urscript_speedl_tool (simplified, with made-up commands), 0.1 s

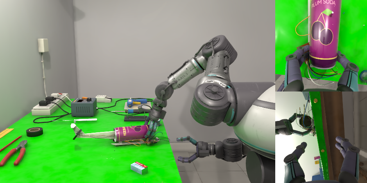R 147 377 817, -96 11 27, 9 99 -7, 58, tips 0 -35 96, 8 34 97, -8 34 97. L 31 336 875, -37 93 6, -20 -14 97, 49, tips 0 34 96, 8 -27 97, -8 -25 97. Camera 370, 0 20 98, 100 1 0

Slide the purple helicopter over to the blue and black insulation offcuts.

right: speedl(in_tool([0.000, 0.000, 0.000, -0.03, 0.00, 0.04]), a=5)
right: rq_move(76)
right: set_thumb([0.000, 0.000, 0.000])
right: set_index([0.000, 0.000, 0.000])
right: set_middle([0.000, 0.000, 0.000])
left: speedl(in_tool([-0.096, -0.016, -0.039, 0.00, 0.00, 0.00]), a=5)
left: rq_move(151)
left: set_thumb([0.000, 0.000, 0.000])
left: set_index([0.000, 0.000, 0.000])
left: set_middle([0.000, 0.000, 0.000])
